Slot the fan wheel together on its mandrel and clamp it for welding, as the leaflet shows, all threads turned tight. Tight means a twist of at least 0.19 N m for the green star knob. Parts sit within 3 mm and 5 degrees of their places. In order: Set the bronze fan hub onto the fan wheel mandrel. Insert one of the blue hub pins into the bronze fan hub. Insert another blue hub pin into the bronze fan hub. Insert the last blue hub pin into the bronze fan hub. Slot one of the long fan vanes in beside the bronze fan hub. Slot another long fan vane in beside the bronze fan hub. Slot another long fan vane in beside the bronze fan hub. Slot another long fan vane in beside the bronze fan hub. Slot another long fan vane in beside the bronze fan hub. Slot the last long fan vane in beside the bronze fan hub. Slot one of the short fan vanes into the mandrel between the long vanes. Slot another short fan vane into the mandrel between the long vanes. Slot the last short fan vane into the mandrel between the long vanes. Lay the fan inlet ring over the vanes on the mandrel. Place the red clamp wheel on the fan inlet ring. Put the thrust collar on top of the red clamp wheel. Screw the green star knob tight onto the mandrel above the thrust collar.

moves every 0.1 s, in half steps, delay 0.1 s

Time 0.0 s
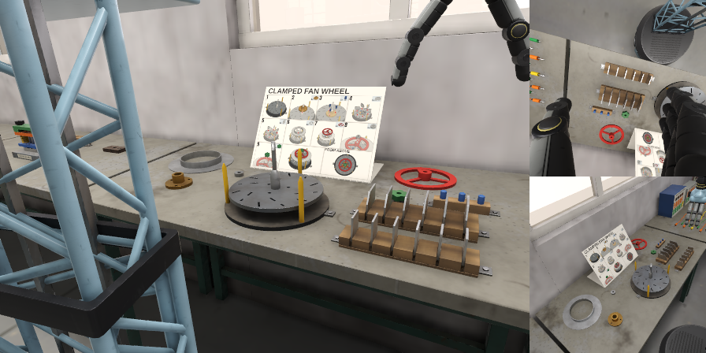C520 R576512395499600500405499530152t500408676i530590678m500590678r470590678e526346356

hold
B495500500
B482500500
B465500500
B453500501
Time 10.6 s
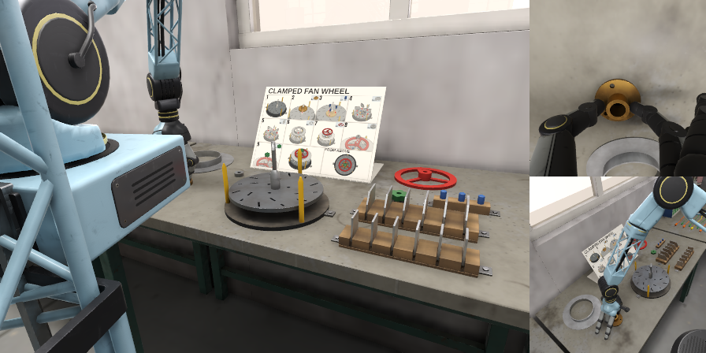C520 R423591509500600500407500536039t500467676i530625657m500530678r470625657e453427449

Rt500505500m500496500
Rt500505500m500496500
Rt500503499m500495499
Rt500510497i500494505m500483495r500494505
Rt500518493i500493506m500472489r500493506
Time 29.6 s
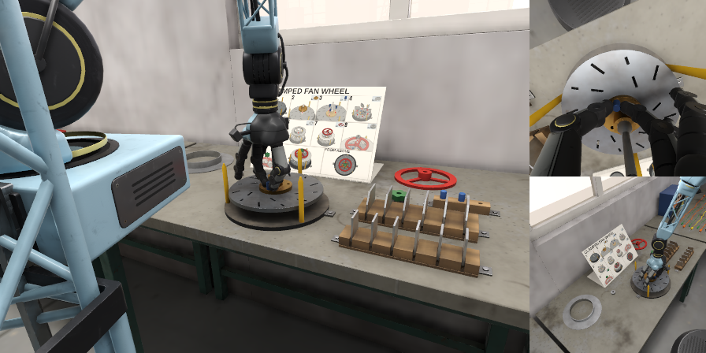C520 R497578453498600502439497579010t500480675i530595676m500514678r470594676e489403406

Rt500499500
Rt500499500m500500499
Rt500497500m500502500
Rt500493500i500510495m500507499r500510495
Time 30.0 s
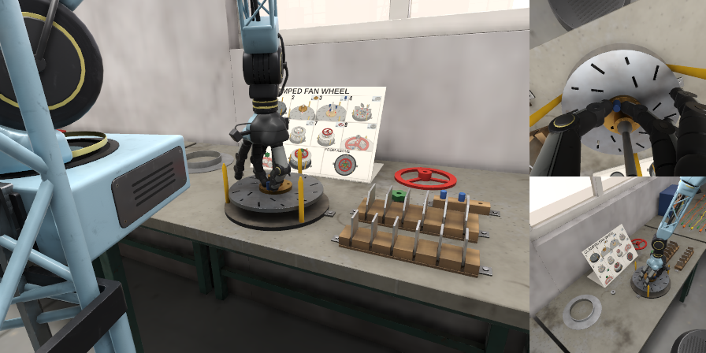C520 R497578453498600502439497579013t500479675i530595676m500515678r470594676e489403406

Ri500519489m500509500r500517491
Rt500496501i500520488m500506500r500520488
R500498500t500499501i500518488r500516489
R500486500t500501501i500513491r500515489
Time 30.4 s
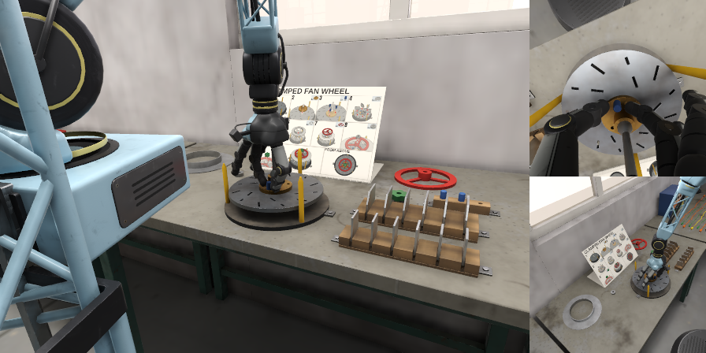C520 R497578453498600502439497579026t500473676i530615664m500522678r470613666e489403406

R501468498t500502500i500508493
R503444488i500504496r500507494
R509426473i500503497
R531412456500498500500i500503497e468444413
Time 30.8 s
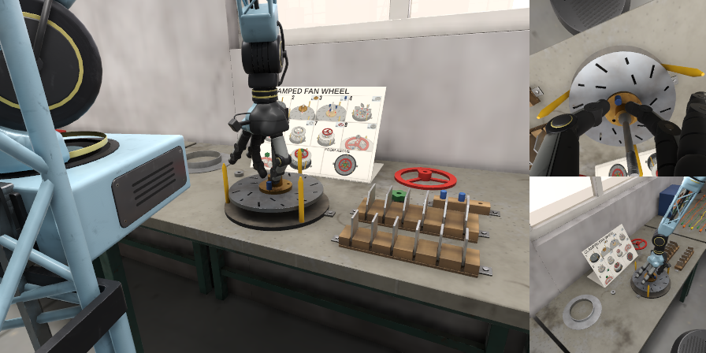C520 R497568451498600503439497579025t500475676i530620661m500523678r470623658e486396397

R554408448500496500500i500503497e454446417
R581416458i500503497e469460428
R601430474i500503497r500501500
R622454491i500503497
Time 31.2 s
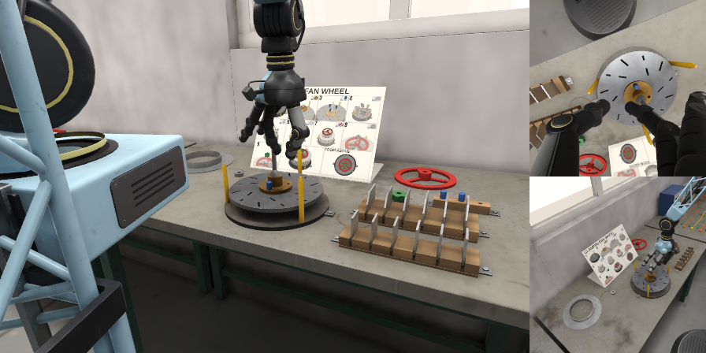C520 R512551443499600503438497578024t500475676i530619662m500523678r470625657e480388382

R630480501497504501500
R633506507498510499500i500503497
R633524512498514499500i500504497
R629540510499518497500
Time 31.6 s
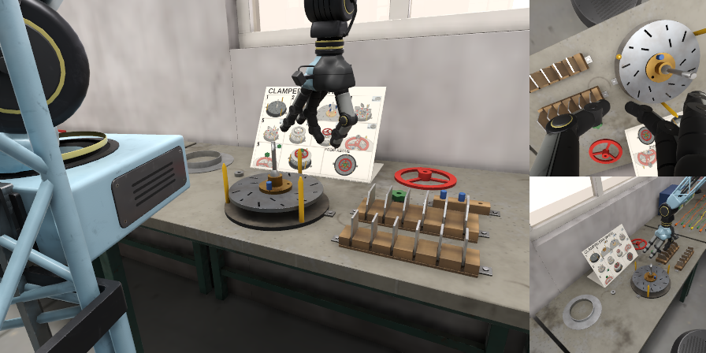C520 R539550443498600502442497582024t500475676i530617664m500523678r470625657e493394382

R625550509499522497500
R620556509499526497500i500505496
R619558511499530497500i500505496
R621560512499534497500i500504496
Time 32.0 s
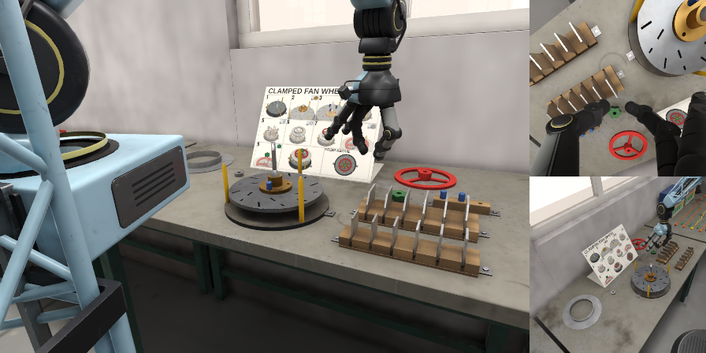C520 R564561445498600501458498591024t500475676i530622659m500523678r470625657e509407388

R621558512499536497500
R622554510499538497500i500503497
R621552507499538497500i500503497
R616554501499534497500
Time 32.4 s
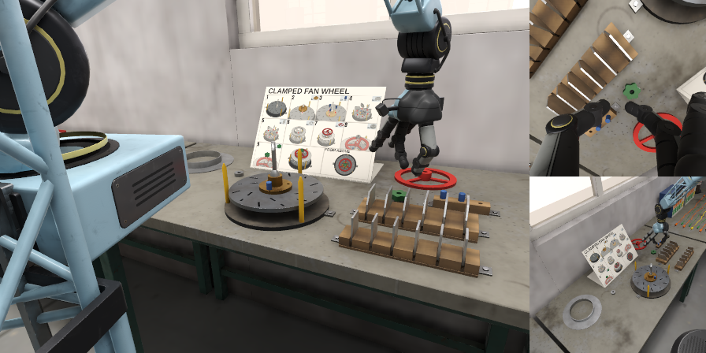C520 R589572447499600500482500598024t500475676i530621660m500523678r470625657e522424394

R602556498499530497500
R569554494499520497500
R537550496500510496500i500503497
R513542498
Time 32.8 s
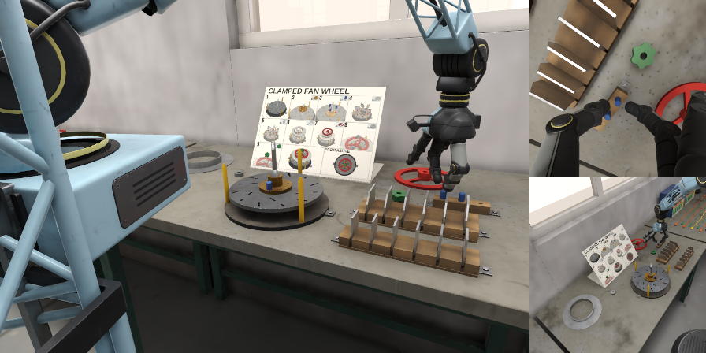C520 R604583446499600499497500600024t500475676i530620661m500523678r470625657e531438398

R503532502
R499520502i500503497
hold
Ri500503497
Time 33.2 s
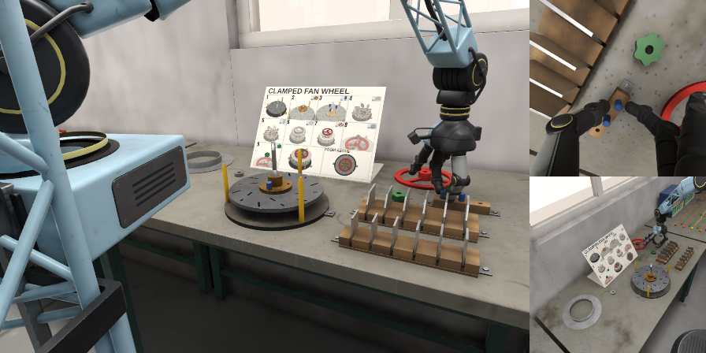C520 R604588446500600500497500600024t500475676i530619662m500523678r470625657e532441399

Ri500506494
hold
Ri500507494
Rt500503500m500497500
Rt500505500m500496500
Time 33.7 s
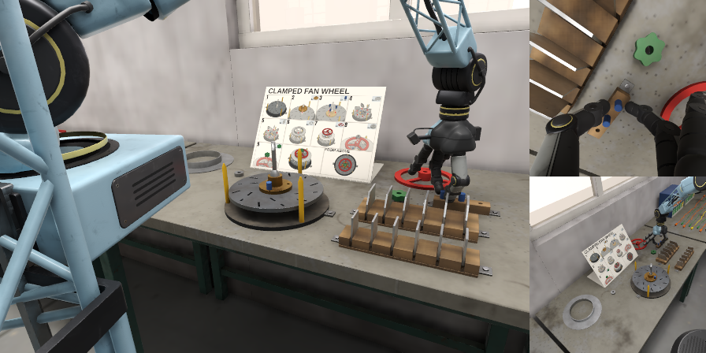C520 R604588446500600500497500600024t500475676i530622659m500522678r470625657e532441399

Rm500495500
Rt500505500m500495500
Rt500505500m500495500
Rm500495500
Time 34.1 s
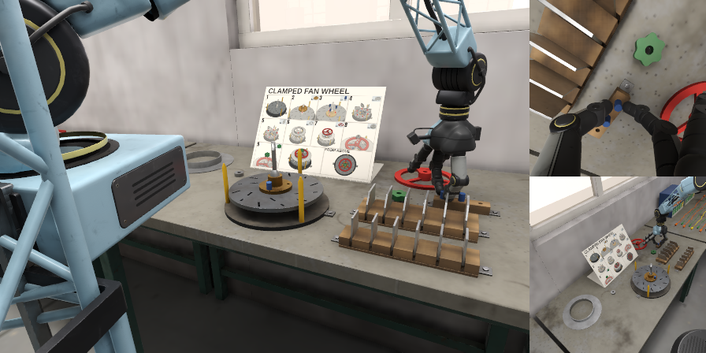C520 R604588446500600500497500600013t500481676i530625657m500517678r470625657e532441399

Rt500504500m500499500
Rt500502499m500496498
Rt500506497i500497503m500490495r500497503
Rt500509496i500493506m500483493r500493506
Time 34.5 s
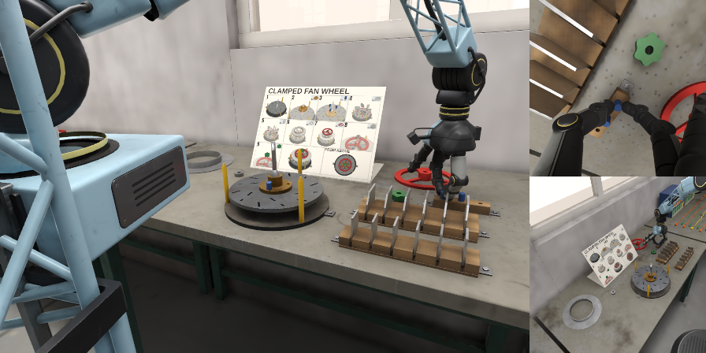C520 R604588446500600500497500600010t500482676i530624657m500516678r470624657e532441399

R500494500t500510496i500491508m500483493r500492507
R500482500i500492507r500492506
R496470500500502500500t500510496i500492506r500492506
R487466502500504500500i500492506r500492506
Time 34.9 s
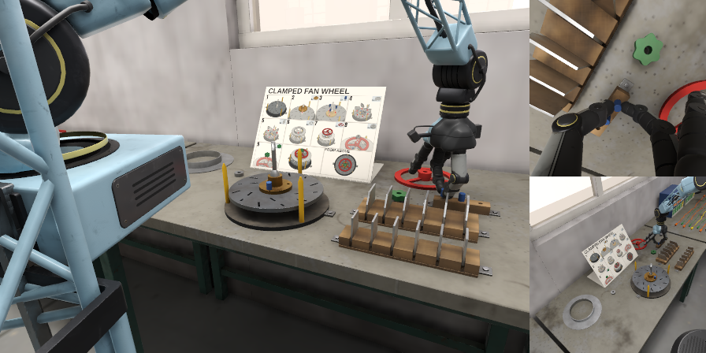C520 R604585446501600500498500600008t500483675i530615666m500515677r470615665e531439398

R466468510499510502500i500494504r500492505
R437472523499516502500i500494504r500492505
R412474534500524500500i500497502
R396472542500528500500i500497502r500493504
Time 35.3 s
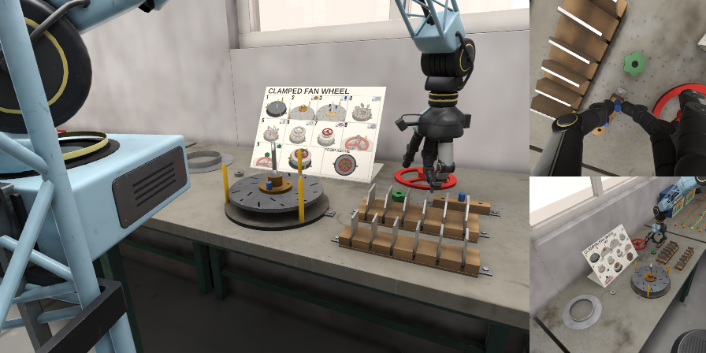C520 R593579450500600500509500600008t500483675i530607670m500515677r470606671e524430401

R387470545500530500500
R385470545499532502500
R384472543501534503500r500496502
R384472538501534503500
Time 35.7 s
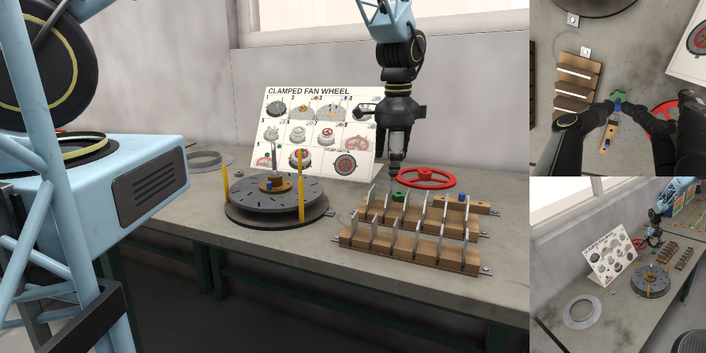C520 R570573459500600500531500595008t500483675i530606672m500515677r470600674e509419409

R382474534499534502500
R380474538499534502500r500498501
R380476541499534502500
R384474543502532501500
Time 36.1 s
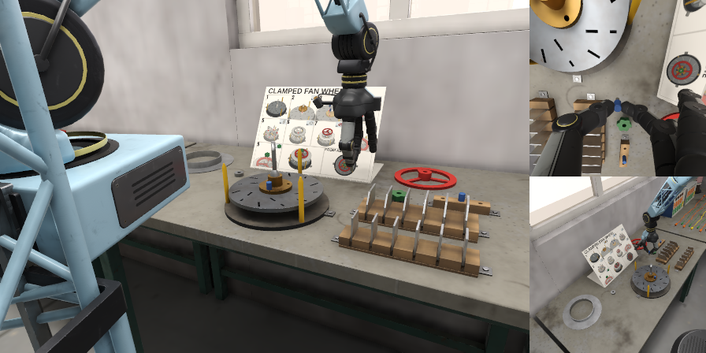C520 R546568467500600500554500584008t500483675i530606672m500515677r470598675e492410414

R387472542500530500500
R384470543499528502500
R383472540499524502500
R384476531499518502500
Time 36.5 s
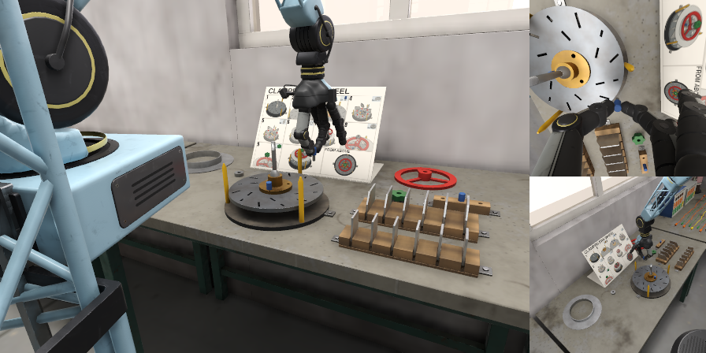C520 R522562475500600500570499572008t500483675i530606672m500515677r470598675e475403418

R392486510500512500500
R403502487
R423526466
R443548455501498503500
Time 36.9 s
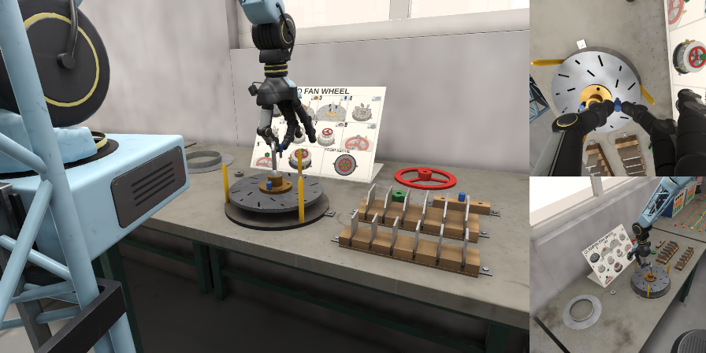C520 R502562474501600501573499568008t500483675i530606672m500515677r470598675e463399418

R464554460
R482546475
R493528491
R499514497
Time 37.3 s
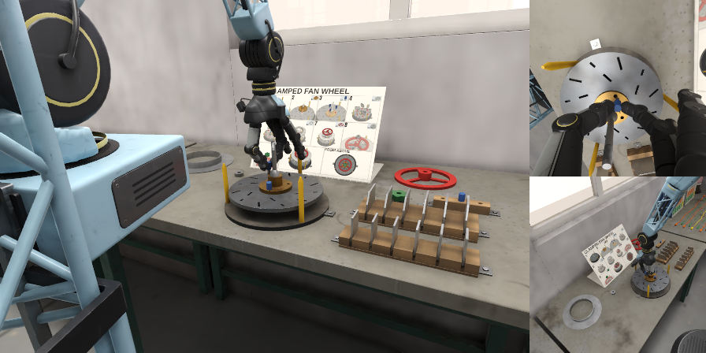C520 R497571468500600501573500568008t500483675i530606672m500515677r470598676e465401420

hold
hold
hold
hold
R498502499
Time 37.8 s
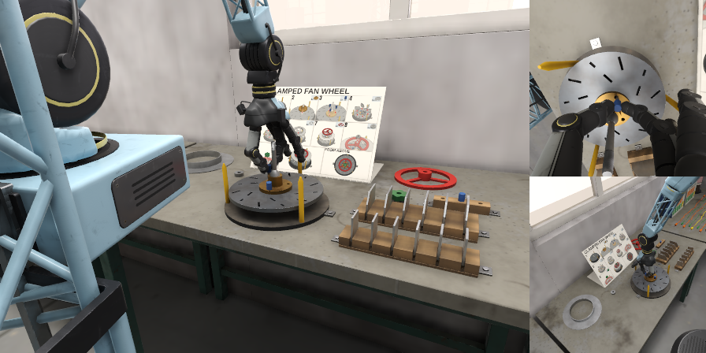C520 R497572468500600501573500568008t500483675i530606672m500515677r470598676e466402421

R498504496500498500500
R498506496
R499506497
R500506500
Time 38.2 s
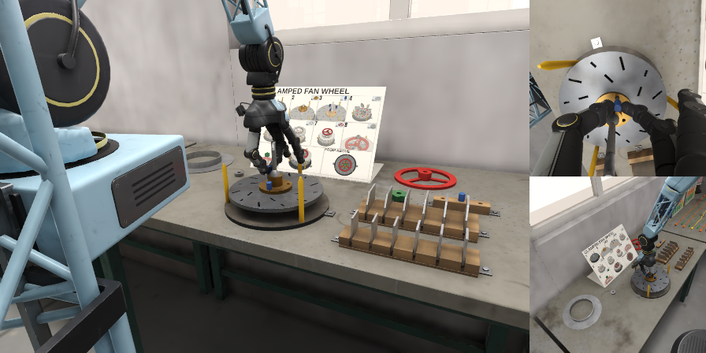C520 R497573468500600501572500569008t500483675i530606672m500515677r470598676e466402421

R500506500
R500510500
R500512500
R500516500
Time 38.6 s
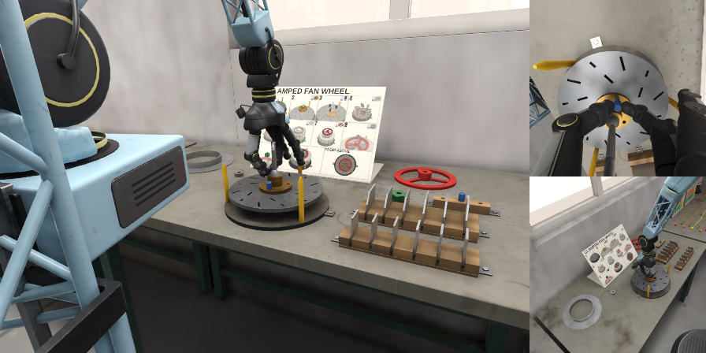C520 R497575468500600501572500569008t500483675i530606672m500515677r470598676e467403422

R500516500
R500514500
R500510500
hold
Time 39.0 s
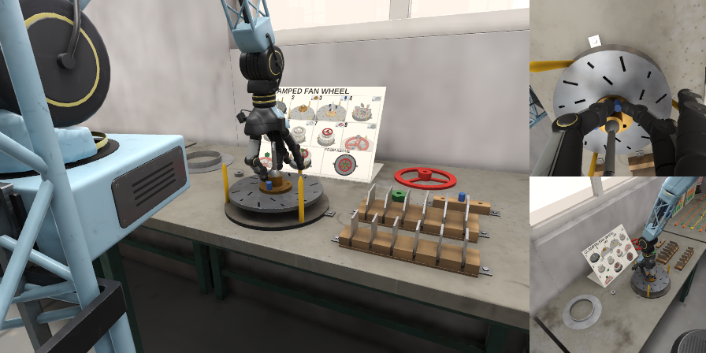C520 R497578468500600501572500569008t500483675i530606672m500515677r470598676e468405424

hold
hold
Rt500505498m500492497
Rt500499500m500499500
Rm500501500
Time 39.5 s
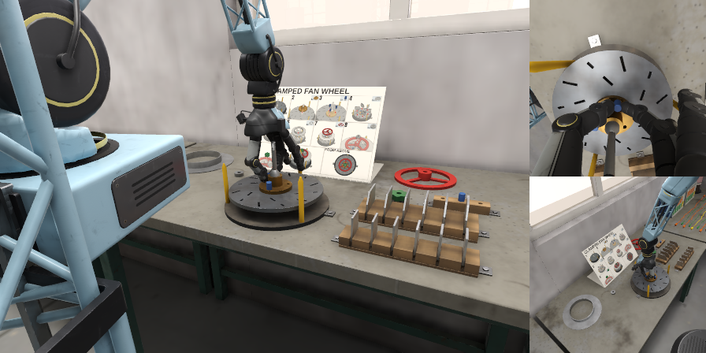C520 R497578468500600501572500569009t500483675i530606672m500515677r470598676e468405424

Rt500499500
Rt500499500m500501500
Rt500499500
Rt500495500i500501499m500505500r500502499
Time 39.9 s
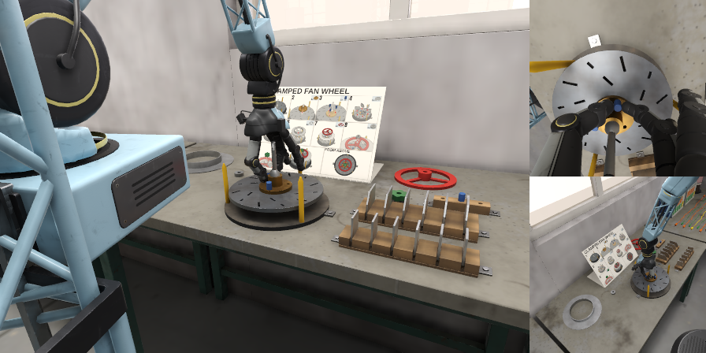C520 R497578468500600501572500569013t500481675i530606672m500517678r470598676e468405424

Rt500495500i500510493r500514492
Ri500514489m500505500r500517490
Ri500515489r500516490
R500494500i500511491r500512491
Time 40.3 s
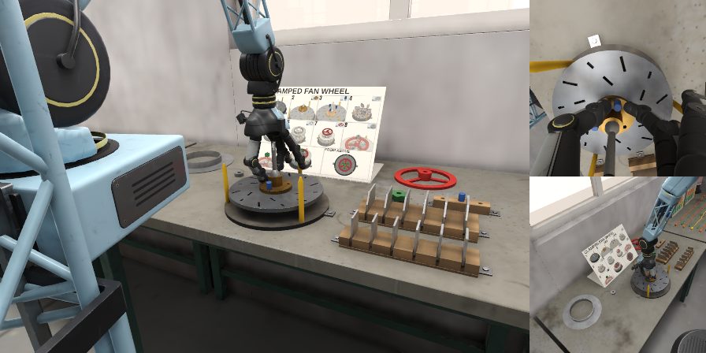C520 R497578468500600501572500569022t500476676i530615665m500521678r470611668e468405424

R500480500r500509492
R502464504500502500500i500503497r500509493
R507448511500506500500i500503497
R526448527500518500500i500504496
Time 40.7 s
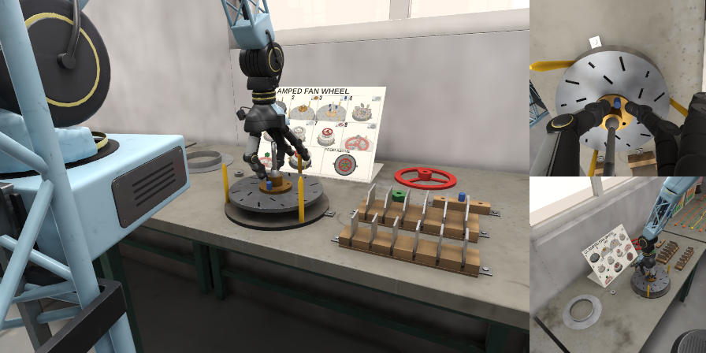C520 R497573468500600501573500568023t500476676i530621660m500522678r470622659e465402421

R552454542498532499500
R578472542497546501500i500505496r500501499
R602490524499556502500
R618504498500558500500
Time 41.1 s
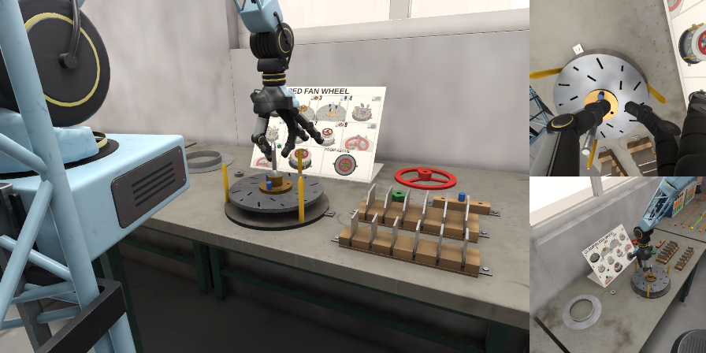C520 R509565476500600500588500548023t500476676i530623658m500522678r470624657e466403423

R624512476501552498500i500501499
R619518464501542498500
R618520454500534500500
R620520451500528500500
